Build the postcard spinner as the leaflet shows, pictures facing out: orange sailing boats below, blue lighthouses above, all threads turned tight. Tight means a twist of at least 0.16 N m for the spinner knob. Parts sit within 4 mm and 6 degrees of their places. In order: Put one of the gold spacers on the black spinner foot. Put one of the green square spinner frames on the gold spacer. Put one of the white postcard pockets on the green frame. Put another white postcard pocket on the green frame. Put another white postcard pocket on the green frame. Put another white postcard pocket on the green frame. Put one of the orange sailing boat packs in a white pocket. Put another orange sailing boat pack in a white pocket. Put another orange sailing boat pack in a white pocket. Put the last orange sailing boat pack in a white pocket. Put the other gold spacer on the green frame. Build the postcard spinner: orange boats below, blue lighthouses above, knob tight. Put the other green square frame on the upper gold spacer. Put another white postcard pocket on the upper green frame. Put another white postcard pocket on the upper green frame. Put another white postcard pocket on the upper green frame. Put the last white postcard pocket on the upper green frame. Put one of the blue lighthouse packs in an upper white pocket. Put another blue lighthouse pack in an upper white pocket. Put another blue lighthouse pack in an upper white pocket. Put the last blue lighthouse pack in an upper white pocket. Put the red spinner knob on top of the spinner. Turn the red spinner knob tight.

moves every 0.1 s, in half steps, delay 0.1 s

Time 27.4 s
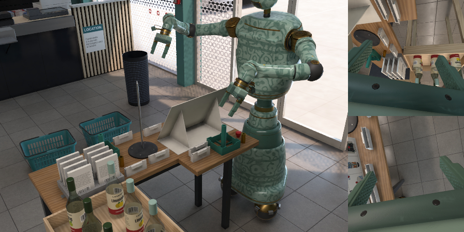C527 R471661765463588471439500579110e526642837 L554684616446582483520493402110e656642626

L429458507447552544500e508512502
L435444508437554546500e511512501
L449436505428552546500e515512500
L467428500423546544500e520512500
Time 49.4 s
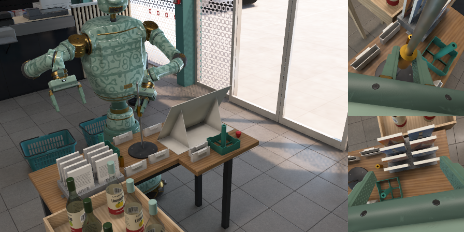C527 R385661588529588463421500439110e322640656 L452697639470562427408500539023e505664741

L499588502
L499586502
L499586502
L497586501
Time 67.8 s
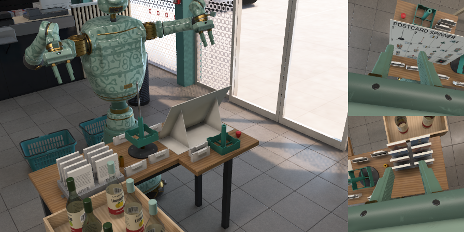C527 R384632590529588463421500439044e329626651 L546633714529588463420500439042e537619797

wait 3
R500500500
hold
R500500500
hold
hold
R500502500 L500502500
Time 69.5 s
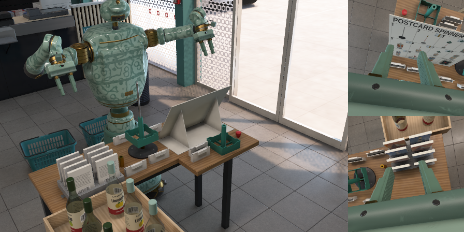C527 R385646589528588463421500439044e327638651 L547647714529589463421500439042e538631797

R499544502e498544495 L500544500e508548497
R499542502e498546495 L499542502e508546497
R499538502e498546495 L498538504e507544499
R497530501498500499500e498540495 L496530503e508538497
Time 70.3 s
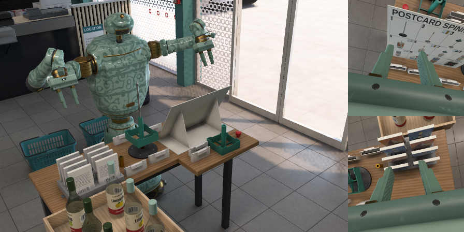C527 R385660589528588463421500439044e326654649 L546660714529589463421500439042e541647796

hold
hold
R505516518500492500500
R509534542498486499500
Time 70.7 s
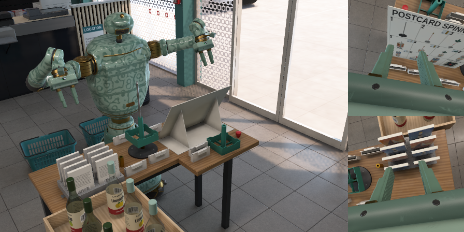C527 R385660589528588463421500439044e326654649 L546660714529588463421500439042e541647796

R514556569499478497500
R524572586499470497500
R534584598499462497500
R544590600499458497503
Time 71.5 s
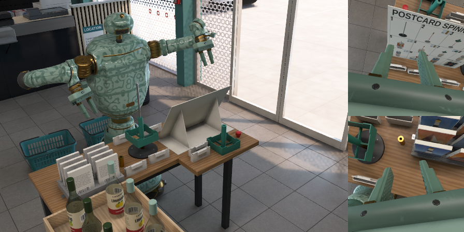C527 R399690621545587477455499410047e310656662 L546660714529588463421500439042e541647796

R614568511499460493500e574550436
R622552480498464495500
R626538462497468496500
R627536456499468497500
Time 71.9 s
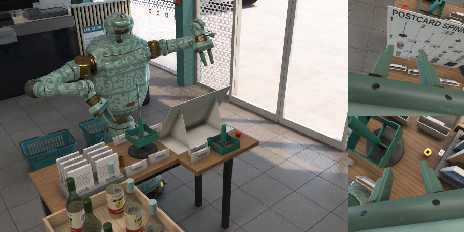C527 R422704624553584491483500401047e324666651 L546660714529588463421500439042e541647796

R626534457499464502500
R625538464498460508500
R626544477495448520500
R617552491491438529500
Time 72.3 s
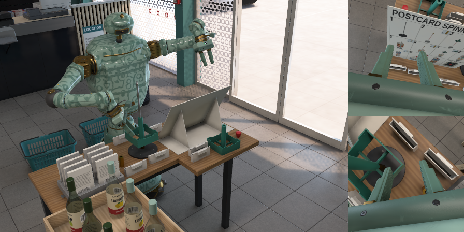C527 R448712616552585506509501400047e353673640 L546660714529588463421500439042e541647796

R603560502485436533500
R580568509481442531500
R548566507486462520500
R519554502491484509500
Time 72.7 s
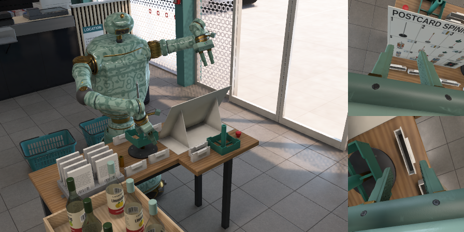C527 R469726615527595517551501414047e391670641 L547660714529588463421500439042e541647796

R503532499
hold
hold
R500498500500500500500
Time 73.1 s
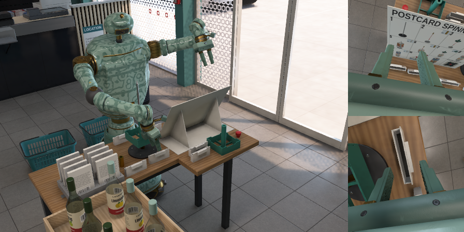C527 R472733616522596516557500418047e398672644 L546660714529588463421500439042e541647796

hold
hold
hold
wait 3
R499498502
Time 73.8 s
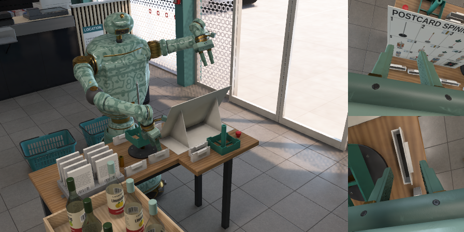C527 R472733616522596516557500418047e398672644 L546660714529588463421500439042e541647796

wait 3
R499518502
R498536504
R498550504
R497552501501500498500
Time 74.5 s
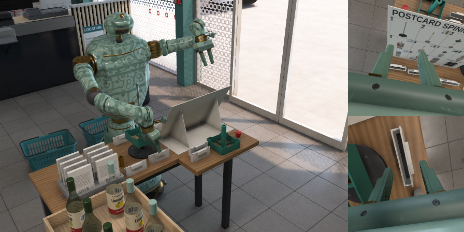C527 R472737616522596516557500418047e399674645 L546660714529588463421500439042e541647796

R497550501
R499544502
R500526500
R500508500
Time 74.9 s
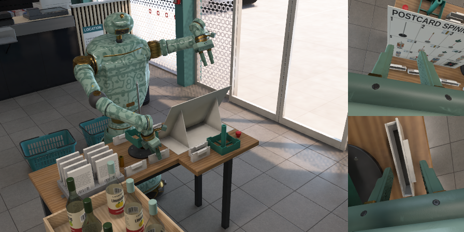C527 R472748616523596516557500418047e401680647 L546660714529588463421500439042e541647796

hold
R499498502500500500493
hold
R498498499500500500493
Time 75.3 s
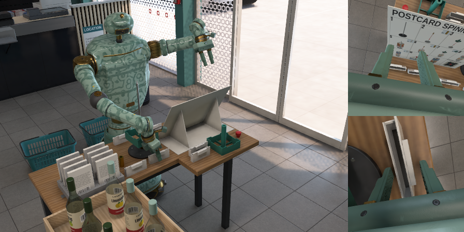C527 R472749616523596516557500418042e401680647 L546660714529588463421500439042e541647796

hold
R500498500500500500493
hold
R499500502500500500494
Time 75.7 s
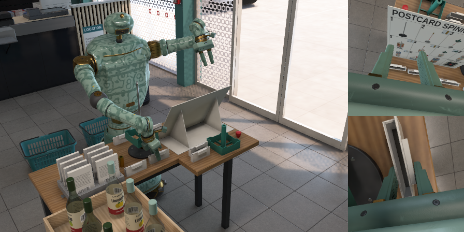C527 R472749616523596516557501418028e401680647 L546660714529588463421500439042e541647796

hold
hold
hold
R500500500500500500495
R500496500
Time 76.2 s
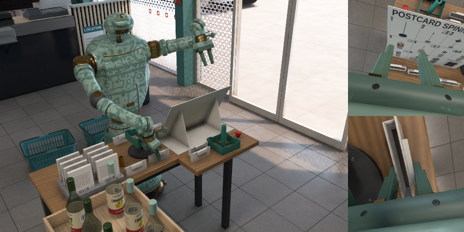C527 R472749616523596516557500418026e401680647 L546660714529588463421500439042e541647796

R500478500
R501452498500502500500
R504422495500508500500
R508400493500516500500
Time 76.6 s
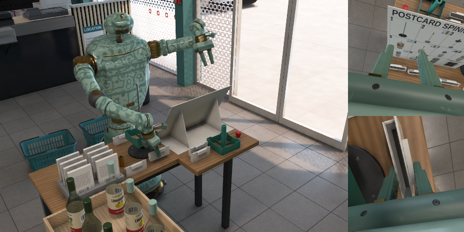C527 R472742616523596516556500417026e400678646 L546660714529588463421500439042e541647796

R512382493500522500500
R515370492500526500500
R516362499500528500500
R514360507500532500500
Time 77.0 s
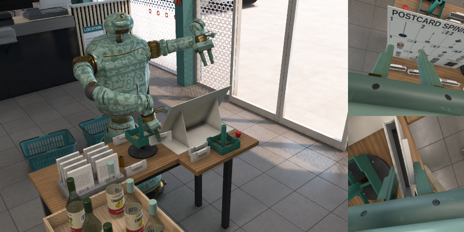C527 R475717614525596512541500409026e398666643 L546660714529588463421500439042e541647796

R510364520500534500500
R507366537500538500500
R504376557500540500500e487444500
R503384574500542500500
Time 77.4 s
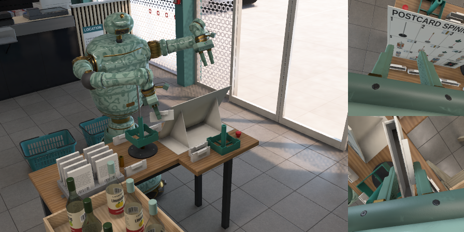C527 R477688619527596504516500401026e396651642 L546660714529588463421500439042e541647796

R499400592500546500500
R493416605502548501500
R487448609503552499500
R485484603503556499500
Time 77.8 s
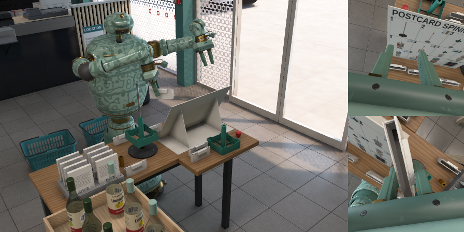C527 R477669639527596495482499402026e394640643 L546660714529588463421500439042e541647796

R480536586502558501500
R476580566502556501500
R474614541502550501500e498572486
R476628524503544499500e495584487
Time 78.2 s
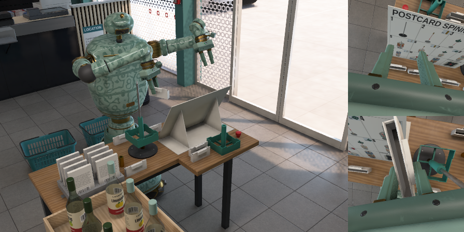C527 R472679655523596484444500417026e394642643 L546660714529588463421500439042e541647796

R477632511501536498500e493586490
R478628505500530500500e492582494
R482612500500524500500e490568498
R485594499500516500500e491544500
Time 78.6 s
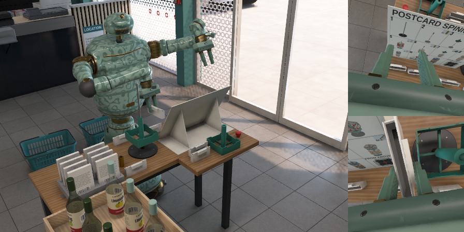C527 R468706657518596480425500434026e393660640 L546660714529588463421500439042e541647796

R489574499500508500500e491530500
R492556498500504500500
R495532497
hold
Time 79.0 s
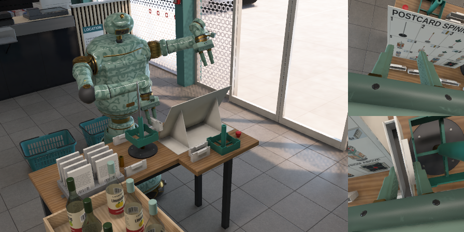C527 R466721657516596478421500439026e391668640 L546660714529588463421500439042e541647796

hold
hold
R493502497
R488510492
R487518494
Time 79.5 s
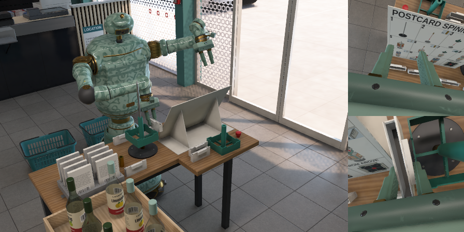C527 R465722656517596478421500439026e390669640 L547660714529588463421500439042e541647796

R491522496
R495524497
R496528498e499506502
R498526499e502500501
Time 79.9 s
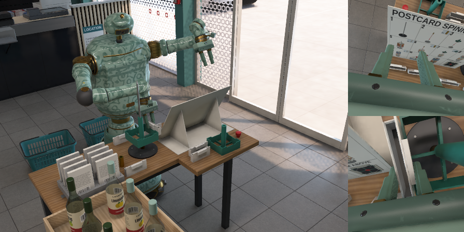C527 R463726655517596478421500439026e388672640 L546660714529588463421500439042e541647796

R499522502e504500502
R499520502
R500518500500500500500
R500512500
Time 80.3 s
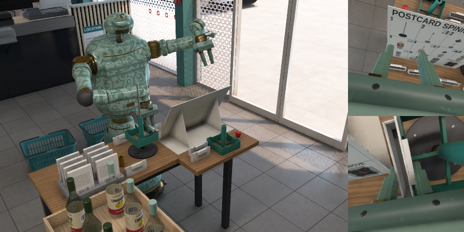C527 R463732655516596478421500439026e388673640 L546660714529588463421500439042e541647796

hold
hold
R497498501
R497498501500500500514
hold
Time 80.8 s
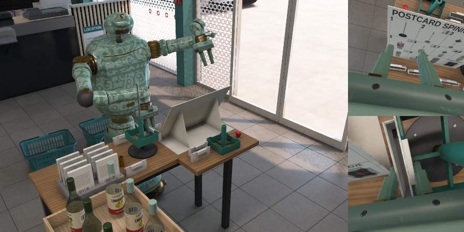C527 R463734655516596478421500439026e388674641 L546660714529588463421500439042e541647796

hold
hold
hold
hold
R500496500
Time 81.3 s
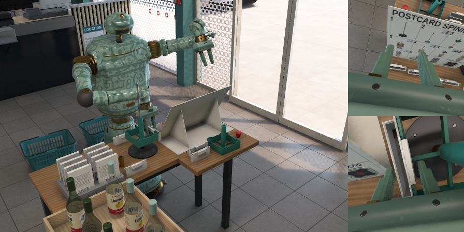C527 R463733655516596478421500439040e388673641 L546660714529588463421500439042e541647796

R500478500
R499456502
R499440502
R498432504504504502503
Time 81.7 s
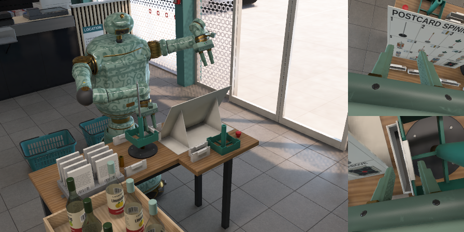C527 R463728655516596478421500439040e388671640 L546660714529588463421500439042e541647796

R496418514510512507500
R491406529516522512505
R490408555521536512500
R490416583522552510500
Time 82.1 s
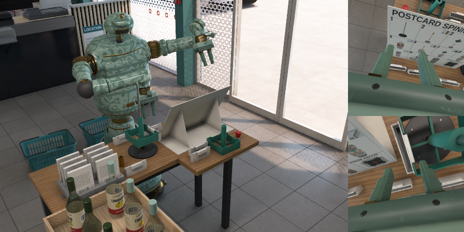C527 R462710659509598485414500449045e390661640 L546660714529588463421500439042e541647796

R489432608517566506500
R489444623514576504500
R491456633510582502500
R493470632506584501500
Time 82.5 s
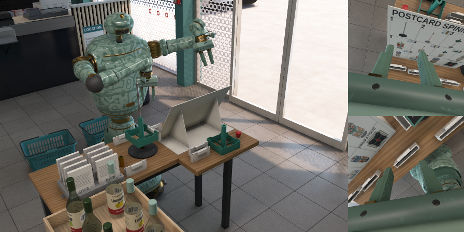C527 R460696682501600494400500495045e400656644 L546660714529588463421500439042e541647796

R498494612500584500500e574504546
R502518580492580503500e565494546
R509548537484568510500e547492535
R516574499480556515500
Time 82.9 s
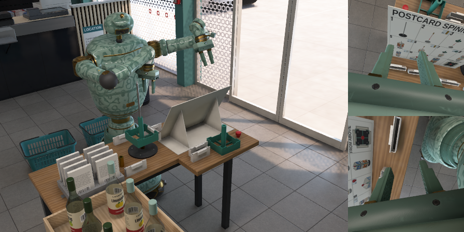C527 R460696702495600492415500552045e416656653 L546660714529588463421500439042e541647796

R521594465475544519500
R521604446475534521500
R517606444479524521500
R512600455483518517500e522532524
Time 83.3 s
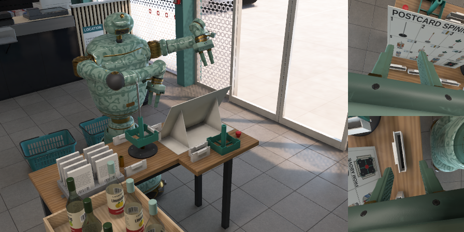C527 R464716695476595479435500576045e423659659 L546660714529588463421500439042e541647796

R508584473490510511500e517530521
R503562488
R499534497
hold
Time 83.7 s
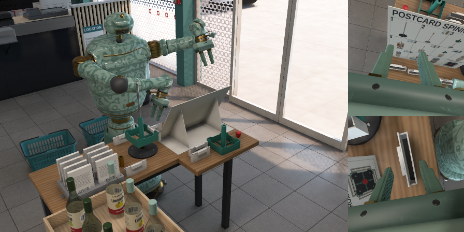C527 R466733690467591476440499580045e426666663 L547660714529588463421500439042e541647796

hold
hold
R499518502
R499540502500502500500
R499552502
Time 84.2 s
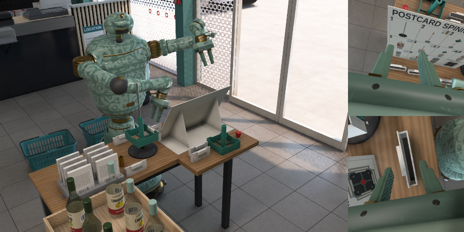C527 R466735690468591475439500579045e426668663 L546660714529588463421500439042e541647796

R500554500
R500552500
R499546502
R499528502
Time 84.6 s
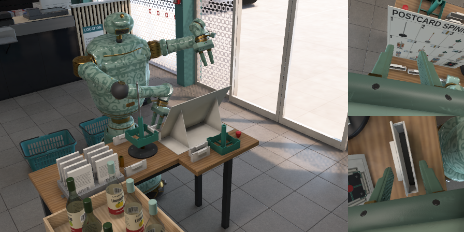C527 R466746690467591476440500580045e426676665 L546660714529588463421500439042e541647796

hold
hold
R498498499502500501493
hold
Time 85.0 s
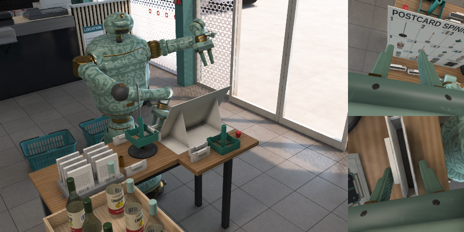C527 R466750690467591476440500580045e426678666 L546660714529588463421500439042e541647796

R500500500500500500500
R499500502498500499493
hold
R500498500500500500493
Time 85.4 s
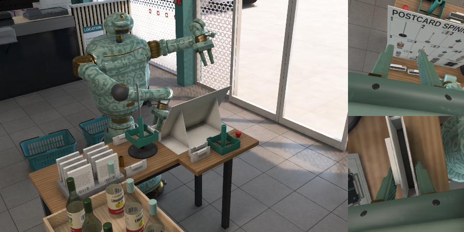C527 R466750690467591476440499580031e426678666 L546660714529588463421500439042e541647796

R500498500
R500498500500500500495
hold
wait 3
R497478501500498500500
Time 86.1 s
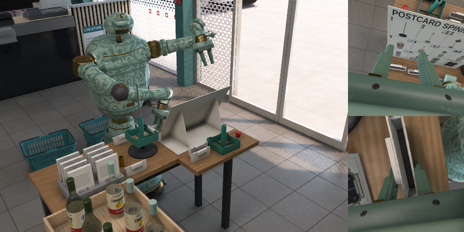C527 R466750690467591476440499580026e426678666 L546660714529588463421500439042e541647796

R491456500500496500500
R473432501500490500500
R455416501500482500500
R438404495499472502500
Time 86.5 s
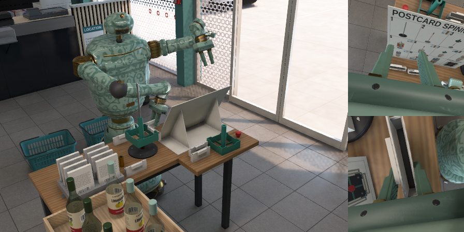C527 R462739690469592474436500576026e425673663 L547660714529588463421500439042e541647796

R428398484499462502500
R426408454499448502500
R435422423499436502500
R448444394499430502500
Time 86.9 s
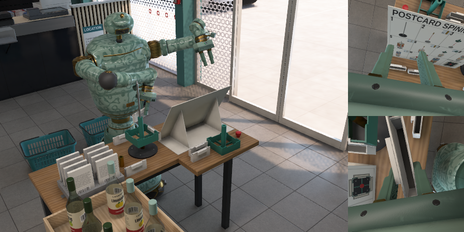C527 R448720683480592465415501552026e415656652 L547660714529588463421500439042e541647796

R458462377499426502500
R465476371499422502500
R467482372499420502500
R466488374497418501500
